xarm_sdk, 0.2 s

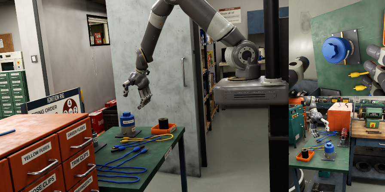R 657 -172 217, 42 -30 -86, -87 13 -47, 97, tips 0 -61 176, 30 59 178, 0 59 179, -30 58 178. Base. Camera -45 1403 502, 37 -91 -16, -93 -36 -9
arm.set_servo_cartesian([657.0, -171.8, 216.6, -151.3, -12.1, -104.9])
arm.set_gripper_position(542)
arm.move_thumb(0.0, -61.3, 175.9)
arm.move_index(30.3, 58.6, 177.9)
arm.move_middle(0.0, 59.0, 178.5)
arm.move_ring(-30.3, 58.3, 178.3)
base.move(0.0, 0.0, 0.0)

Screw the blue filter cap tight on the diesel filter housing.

arm.set_servo_cartesian([638.2, -168.0, 218.2, -145.0, -18.2, -102.0])
arm.set_gripper_position(538)
arm.move_thumb(0.0, -61.8, 175.9)
arm.move_index(30.3, 59.5, 177.5)
arm.move_middle(0.0, 58.7, 178.6)
arm.move_ring(-30.3, 57.9, 178.1)
